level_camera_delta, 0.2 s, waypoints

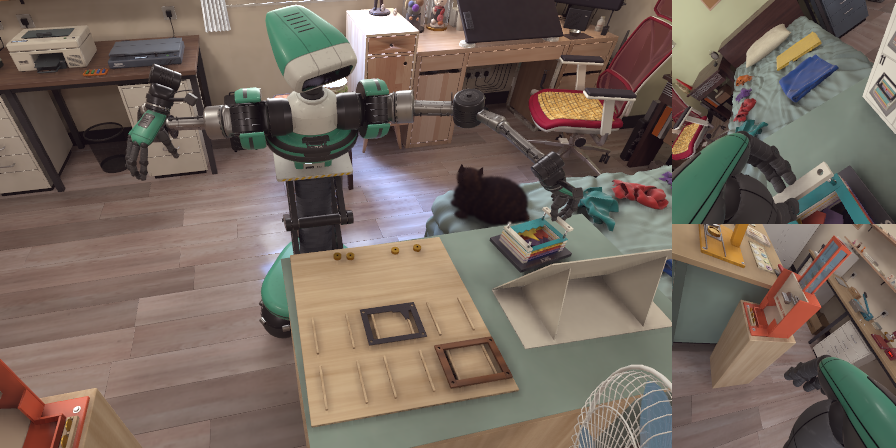R -471 616 940, 0 100 0, -50 0 -86, 96, tips 15 -12 123, 21 106 124, 4 106 125, -13 107 122, -28 104 102. L 668 811 957, 2 100 0, -94 1 -35, 12, tips 14 -34 124, 23 -61 125, 6 -60 125, -10 -43 56, -22 -42 51. Base. Camera 925, 0 66 75, 100 0 0

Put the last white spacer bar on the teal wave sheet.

R500500500500499500500t500500500m500500500 L500509500500500500488t501490497i500503499m500505499r500501500l501501500
